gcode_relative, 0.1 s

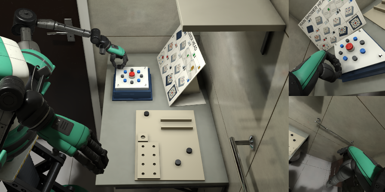R 439 -271 547, 0 0 -100, 100 0 0, 96, tips 15 -12 123, 21 106 124, 4 106 125, -13 107 122, -28 104 102. L 283 626 97, 1 1 -100, -91 -41 -1, 16, tips 15 -31 124, 24 -60 126, 6 -63 125, -10 -43 56, -22 -42 51. Base. Camera 665 -671 1154, -13 71 -69, 98 19 1

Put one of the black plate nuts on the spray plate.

T2 G91 G1 X-1.0 Y0.6 Z-0.6 A0.0 B0.0 C0.0 S0.6
